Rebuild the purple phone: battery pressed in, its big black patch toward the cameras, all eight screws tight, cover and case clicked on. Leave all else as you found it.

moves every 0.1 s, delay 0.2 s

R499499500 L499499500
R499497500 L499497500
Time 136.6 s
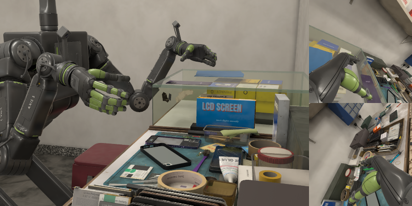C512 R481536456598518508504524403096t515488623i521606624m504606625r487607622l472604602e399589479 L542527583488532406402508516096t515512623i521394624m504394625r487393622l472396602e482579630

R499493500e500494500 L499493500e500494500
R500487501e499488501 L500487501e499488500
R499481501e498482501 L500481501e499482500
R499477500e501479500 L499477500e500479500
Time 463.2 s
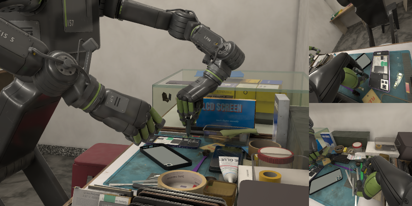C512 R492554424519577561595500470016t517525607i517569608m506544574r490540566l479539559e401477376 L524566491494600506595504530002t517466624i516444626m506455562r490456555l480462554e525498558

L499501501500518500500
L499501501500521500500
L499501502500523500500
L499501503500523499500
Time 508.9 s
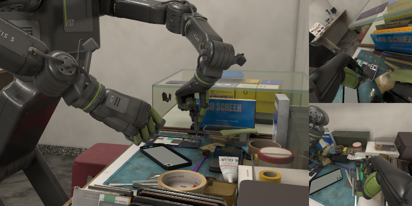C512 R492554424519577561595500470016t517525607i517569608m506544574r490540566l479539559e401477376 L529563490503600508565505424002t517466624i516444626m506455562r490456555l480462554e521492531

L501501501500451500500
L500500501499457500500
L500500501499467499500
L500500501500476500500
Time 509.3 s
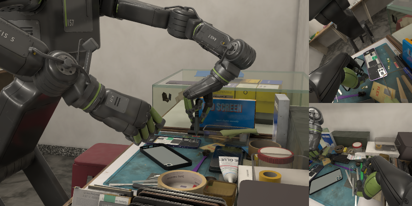C512 R492554424519577561595500470016t517525607i517569608m506544574r490540566l479539559e401477376 L530564490496600509600505492002t517466624i516444626m506455562r490456555l480462554e524496542

L499499500500486500500
L499499501499494500500
hold
hold
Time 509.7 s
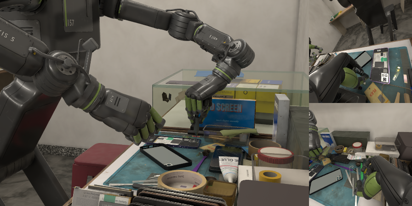C512 R492554424519577561595500470016t517525607i517569608m506544574r490540566l479539559e400477376 L530564489493600507595505529002t517466624i516444626m506455562r490456555l480462554e525498553

hold
L500501501
L499503501
L499503501
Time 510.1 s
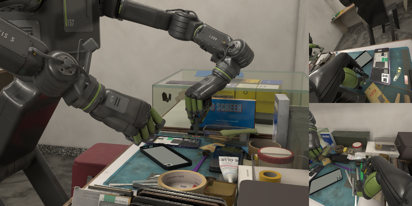C512 R492554424519577561595500470016t517525607i517569608m506544574r490540566l479539559e401477376 L530565489493600506595505530002t517466624i516444626m506455562r490456555l480462554e525498554

L499502501
L499502501
hold
L499501502
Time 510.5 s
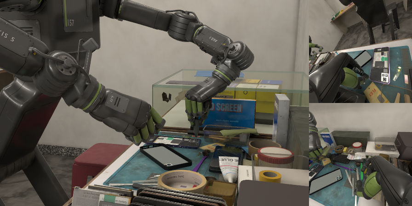C512 R492554424519577561595500470016t517525607i517569608m506544574r490540566l479539559e401477376 L530566489493600506595505530002t517466624i516444626m506455562r490456555l480462554e524499553

hold
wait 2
L499501501500506500500
L499501501500513500500
L499501501500518500500
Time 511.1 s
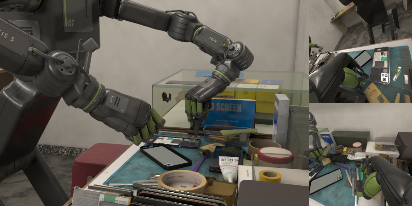C512 R492554424519577561595500470016t517525607i517569608m506544574r490540566l479539559e401477376 L529566489493600506595505530002t517466624i516444626m506455562r490456555l480462554e524499553

L499501502500521500500
L499501502500522499500
L499501502501523499500
L498501502501523500500
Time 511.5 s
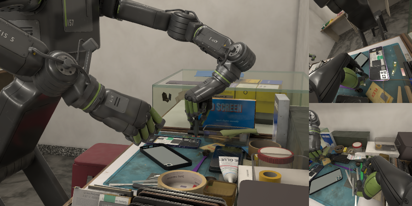C512 R492554424519577561595500470016t517525607i517569608m506544574r490540566l479539559e401477376 L529566490495600507600505503002t517466624i516444626m506455562r490456555l480462554e523498544

L498501502500523500500
L499501502500523500500
L499501502500522500500
L499501502500522500500
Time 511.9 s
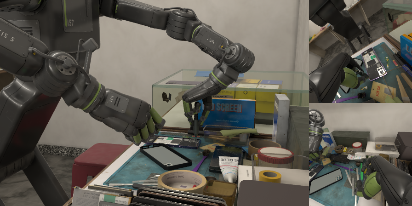C512 R492554424519577561595500470016t517525607i517569608m506544574r490540566l479539559e401477376 L529566490498600509595504470002t517466624i516444626m506455562r490456555l480462554e522497537

L499501502500523500500
L499501502500523500500
L499501502500522500500
L499501502500519500500
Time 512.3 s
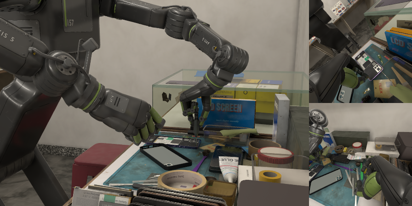C512 R492554424519577561595500470016t517525607i517569608m506544574r490540566l479539559e401477376 L529566490501600509580504440002t517466624i516444626m506455562r490456555l480462554e521495532

L499501502500516500500
L499501502500510500500
hold
L500501501
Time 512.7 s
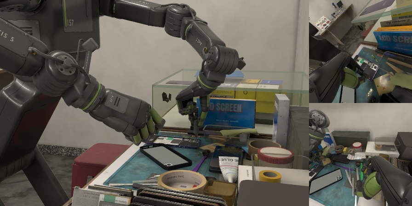C512 R492554424519577561595500470016t517525607i517569608m506544574r490540566l479539559e401477376 L529566490503600508564504423002t517466624i516444626m506455562r490456555l480462554e520494530

hold
hold
hold
hold
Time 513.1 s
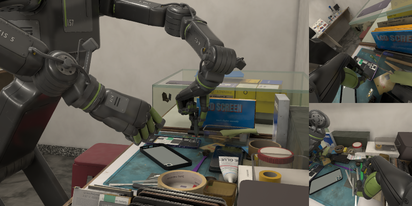C512 R492554424519577561595500470016t517525607i517569608m506544574r490540566l479539559e401477376 L529566490504600508561504421002t517466624i516444626m506455562r490456555l480462554e520494530

hold
hold
hold
hold
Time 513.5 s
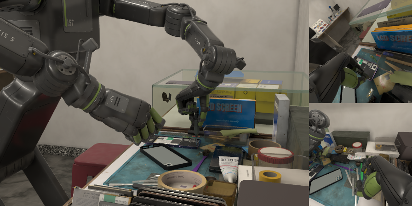C512 R492554424519577561595500470016t517525607i517569608m506544574r490540566l479539559e401477376 L529566490504600508561504421002t517466624i516444626m506455562r490456555l480462554e520494530

hold
hold
L499501502500506500500
L499501502500513500500
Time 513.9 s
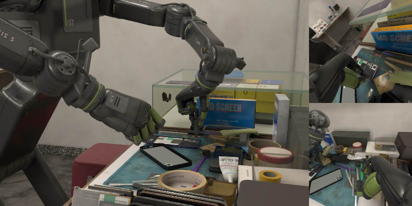C512 R492554424519577561595500470016t517525607i517569608m506544574r490540566l479539559e401477376 L529566490504600508561504421002t517466624i516444626m506455562r490456555l480462554e520494530

L499500502500518500500
L498500502500521500500
L499500502500522500500
L499500501500523500500
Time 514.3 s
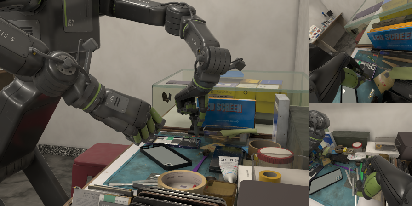C512 R492554424519577561595500470016t517525607i517569608m506544574r490540566l479539559e401477376 L529566491505600508544505410002t517466624i516444626m506455562r490456555l480462554e521492529

L499500501500523500500
L499500502500522500500
L500500502500522501500
L500500502500522501500
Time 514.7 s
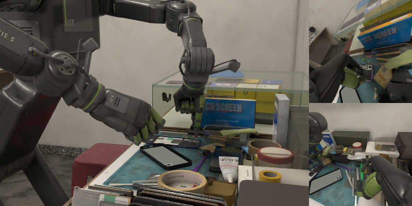C512 R492554424519577561595500470016t517525607i517569608m506544574r490540566l479539559e401477376 L529566491508600506512505401002t517466624i516444626m506455562r490456555l480462554e521490530

L500500502499522500500
L500500502499522500500
L499500502500522500500
L499500502500522500500
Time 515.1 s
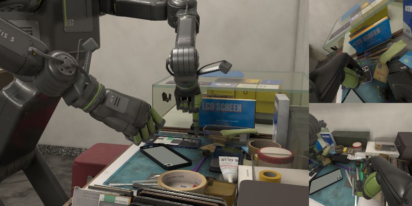C512 R492554424519577561595500470016t517525607i517569608m506544574r490540566l479539559e401477376 L529567491509600502480504402002t517466624i516444626m506455562r490456555l480462554e522486531

L500500502500520500500
L500500502500516500500
L499500502500509500500
L499500501
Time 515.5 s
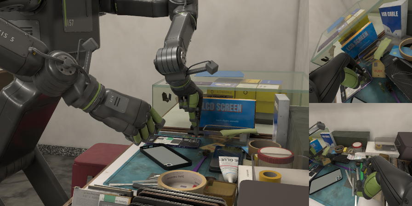C512 R492554424519577561595500470016t517525607i517569608m506544574r490540566l479539559e401477376 L529567491509600500451504413002t517466624i516444626m506455562r490456555l480462554e524483533

hold
hold
hold
hold
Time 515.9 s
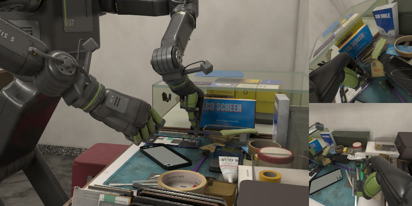C512 R492554424519577561595500470016t517525607i517569608m506544574r490540566l479539559e401477376 L529567491509600499446504416002t517466624i516444626m506455562r490456555l480462554e524482534

hold
hold
hold
hold
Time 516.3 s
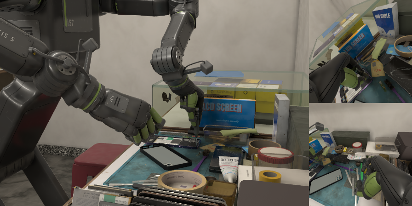C512 R492554424519577561595500470016t517525607i517569608m506544574r490540566l479539559e401477376 L529567491509600499446504416002t517466624i516444626m506455562r490456555l480462554e524482534

hold
hold
L499500501500505500500
L500500502500511500500
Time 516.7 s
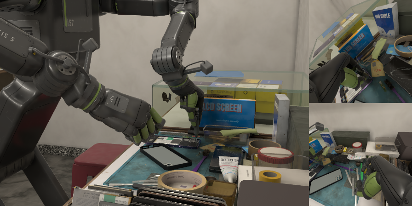C512 R492554424519577561595500470016t517525607i517569608m506544574r490540566l479539559e401477376 L529567491509600499446504416002t517466624i516444626m506455562r490456555l480462554e524482534

L500500502500515500500
L500500502500517500500
L500500502500518500500e504501512
L500500502500518500500
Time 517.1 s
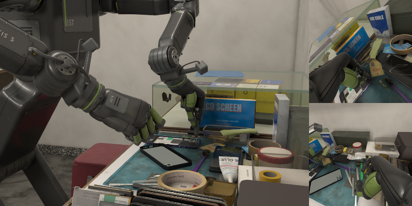C512 R492554424519577561595500470016t517525607i517569608m506544574r490540566l479539559e401477376 L529567491509600498435504424002t517466624i516444626m506455562r490456555l480462554e524481535

L500500502500518500500e503503514
L500500501500518500500e504506517
L500500501500516500500e503509518
L500500502500513500500e502509515
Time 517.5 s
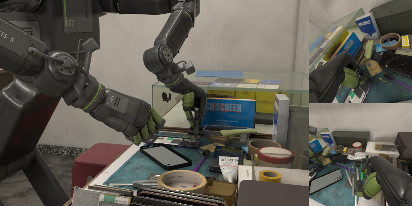C512 R492554424519577561595500470016t517525607i517569608m506544574r490540566l479539559e401477376 L530567491508600496415505447002t517466624i516444626m506455562r490456555l480462554e526481542

L500500501500508500500
hold
hold
hold
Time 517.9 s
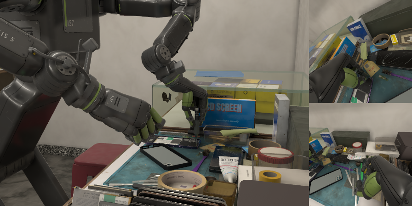C512 R492554424519577561595500470016t517525607i517569608m506544574r490540566l479539559e401477376 L530567491507600495408504462002t517466624i516444626m506455562r490456555l480462554e527483546

L499500502500505500500
L500500502500511500500
L500500502500515500500
L500500502500517500500
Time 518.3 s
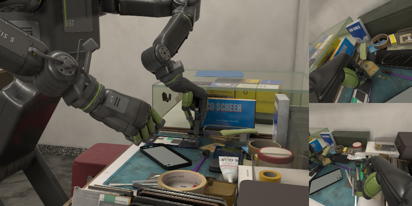C512 R492554424519577561595500470016t517525607i517569608m506544574r490540566l479539559e401477376 L530567491507600494406505467002t517466624i516444626m506455562r490456555l480462554e527482548

L500500501500518500500
L500500501500518500500
L500499501500519500500
L501500501500518500500
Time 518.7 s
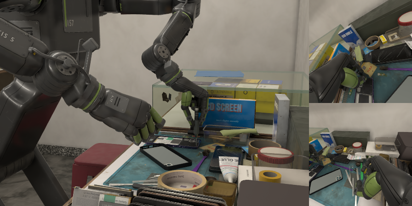C512 R492554424519577561595500470016t517525607i517569608m506544574r490540566l479539559e401477376 L530567491506600493401505488002t517466624i516444626m506455562r490456555l480462554e528479551

L501500501500516501500
L500500501500513501500
L499500501499508500500
hold
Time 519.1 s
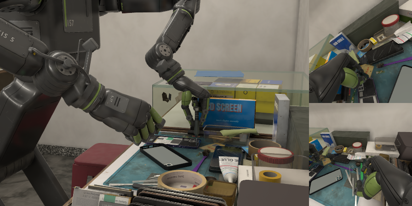C512 R492554424519577561595500470016t517525607i517569608m506544574r490540566l479539559e401477376 L530567491503600492402504517002t517466624i516444626m506455562r490456555l480462554e528475557

L500500501500500500500
hold
hold
hold
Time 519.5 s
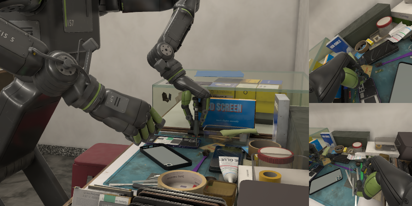C512 R492554424519577561595500470016t517525607i517569608m506544574r490540566l479539559e401477376 L530567491503600491403504522002t517466624i516444626m506455562r490456555l480462554e528475558

hold
hold
hold
hold
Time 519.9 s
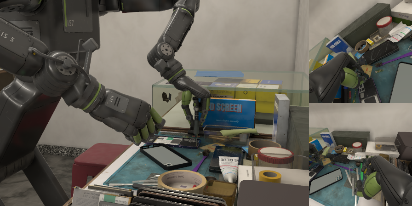C512 R492554424519577561595500470016t517525607i517569608m506544574r490540566l479539559e401477376 L530567491503600491403504522002t517466624i516444626m506455562r490456555l480462554e528475558

hold
hold
hold
hold
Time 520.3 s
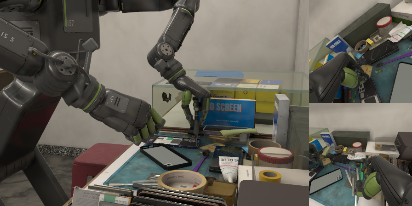C512 R492554424519577561595500470016t517525607i517569608m506544574r490540566l479539559e401477376 L530567491503600491403504522002t517466624i516444626m506455562r490456555l480462554e528475558

hold
hold
hold
L500499501
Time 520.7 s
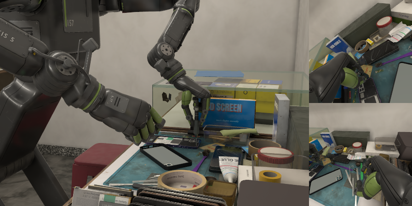C512 R492554424519577561595500470016t517525607i517569608m506544574r490540566l479539559e401477376 L530567491503600491403504522002t517466624i516444626m506455562r490456555l480462554e528475558

L500497501
L500495501
L500493501
L499493501500498500500
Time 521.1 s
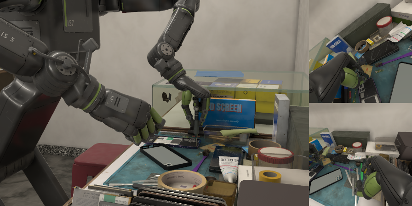C512 R492554424519577561595500470016t517525607i517569608m506544574r490540566l479539559e401477376 L530566491502600492403504522002t517466624i516444626m506455562r490456555l480462554e528474558

L499495501500492500500
L500497501500485500500
L500499501500475500500
L499499501500466500500
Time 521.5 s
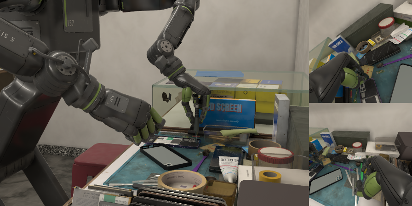C512 R492554424519577561595500470016t517525607i517569608m506544574r490540566l479539559e401477376 L530564491503600492401504514002t517466624i516444626m506455562r490456555l480462554e528474556

L498499501500456500500
L498498501500449500500
L497498500500446500500
L497498500500446500500e491521471
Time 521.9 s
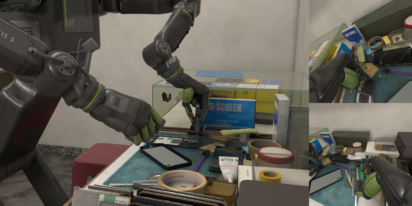C512 R492554424519577561595500470016t517525607i517569608m506544574r490540566l479539559e401477376 L531564491507600494409504459002t517466624i516444626m506455562r490456555l480462554e527483545

L498499501500446500500e491509470
L498499500500446500500e492498471
L499498499500446500500e493496476
L499499499500446500500
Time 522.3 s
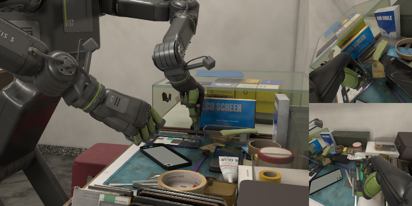C512 R492554424519577561595500470016t517525607i517569608m506544574r490540566l479539559e401477376 L530564491508600501467504406002t517466624i516444626m506455562r490456555l480462554e523488533

L499499500500446500500
L499500501500446500500
L500500501500445500500
L500501500500446500500
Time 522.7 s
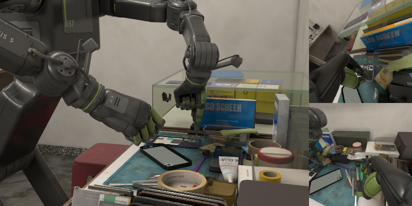C512 R492554424519577561595500470016t517525607i517569608m506544574r490540566l479539559e400478376 L529564490505600508546505411002t517466624i516444626m506455562r490456555l480462554e521492530

L501501500500446499500
L501501501500447499500
L501499501499453500500
L500499501499461500500
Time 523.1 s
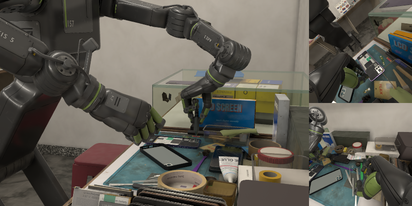C512 R492554424519577561595500470016t517525607i517569608m506544574r490540566l479539559e400478376 L529564490498600509596505472002t517466624i516444626m506455562r490456555l480462554e523497540

L500499501500471499500
L499500501500479500500
L499499501499489500500
hold
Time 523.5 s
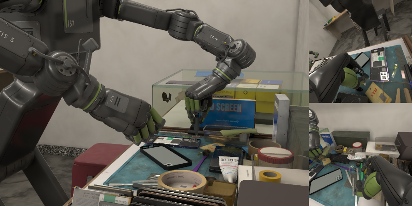C512 R492554424519577561595500470016t517525607i517569608m506544574r490540566l479539559e400478376 L530564490494600507597504524002t517466624i516444626m506455562r490456555l480462554e525498553

L500499501
hold
hold
L499501502
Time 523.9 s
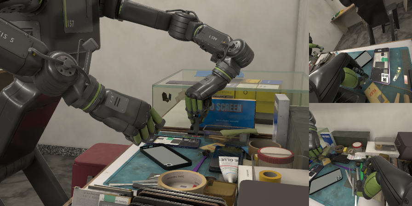C512 R492554424519577561595500470016t517525607i517569608m506544574r490540566l479539559e400478376 L530564490493600506595505530002t517466624i516444626m506455562r490456555l480462554e525498554

L499503502
L499503501
L499502501
L499502501
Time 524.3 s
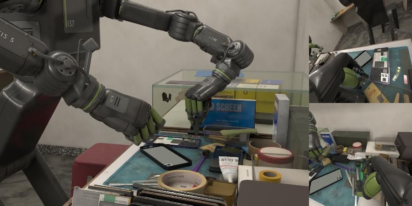C512 R492554424519577561595500470016t517525607i517569608m506544574r490540566l479539559e400478376 L530565490493600506595505530002t517466624i516444626m506455562r490456555l480462554e525499554

hold
L499501501
hold
hold
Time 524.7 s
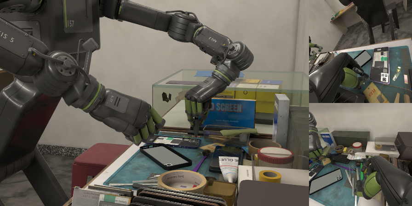C512 R492554424519577561595500470016t517525607i517569608m506544574r490540566l479539559e400478376 L529566490493600506595505530002t517466624i516444626m506455562r490456555l480462554e524499554

L499501501500506500500
L499502501500513500500
L499502501500518500500
L499501501500521500500
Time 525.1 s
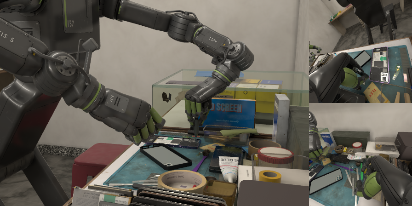C512 R492554424519577561595500470016t517525607i517569608m506544574r490540566l479539559e400478376 L529566490494600507598505522002t517466624i516444626m506455562r490456555l480462554e524499551

L498501502500522500500
L498501502500523500500
L499501502500523500500
L499501502500523500500
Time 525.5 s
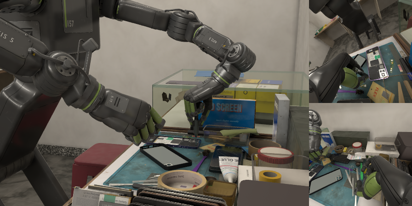C512 R492554424519577561595500470016t517525607i517569608m506544574r490540566l479539559e400478376 L529566490496600508600505494002t517466624i516444626m506455562r490456555l480462554e523498544

L498501502500523499500
L498501502500523499500
L499501502500522500500
L499501501500522500500
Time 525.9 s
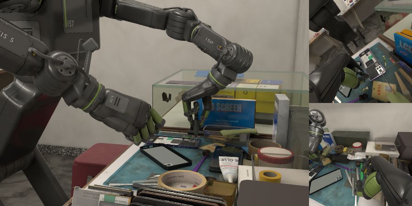C512 R492554424519577561595500470016t517525607i517569608m506544574r490540566l479539559e400478376 L529566490499600509592504462002t517466624i516444626m506455562r490456555l480462554e522497537

L499501502500523500500
L499501502500522500500
L499501502500520500500
L499501502500516500500
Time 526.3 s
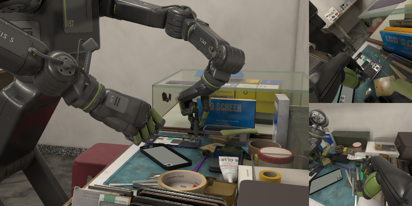C512 R492554424519577561595500470016t517525607i517569608m506544574r490540566l479539559e400478376 L529566490502600508575504434002t517466624i516444626m506455562r490456555l480462554e521496532

L499501501500510500500
L499501501
hold
hold
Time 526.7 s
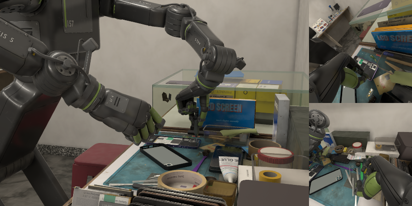C512 R492554424519577561595500470016t517525607i517569608m506544574r490540566l479539559e400478376 L529566490504600508561504421002t517466624i516444626m506455562r490456555l480462554e521494530

hold
hold
hold
hold
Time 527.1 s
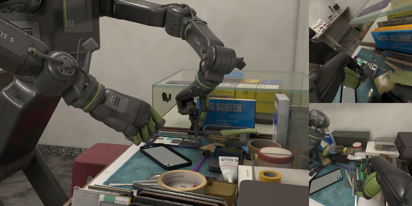C512 R492554424519577561595500470016t517525607i517569608m506544574r490540566l479539559e400478376 L529566490504600508561504421002t517466624i516444626m506455562r490456555l480462554e521494531

hold
hold
hold
L499501501500506500500
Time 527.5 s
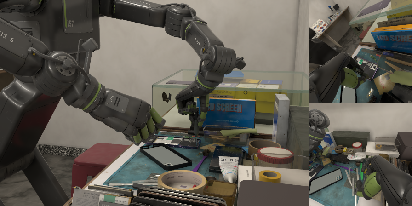C512 R492554424519577561595500470016t517525607i517569608m506544574r490540566l479539559e400478376 L529566490504600508561504421002t517466624i516444626m506455562r490456555l480462554e521494531

L499501502500513500500
L498501502500519500500
L499501502500521500500
L499500502500522500500
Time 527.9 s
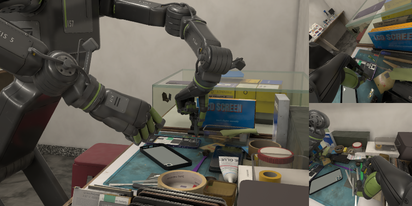C512 R492554424519577561595500470016t517525607i517569608m506544574r490540566l479539559e400478376 L529566491505600508551504414002t517466624i516444626m506455562r490456555l480462554e521494530

L499500502500523500500
L499501502500523500500
L499500502500522500500
L499500502500522501500
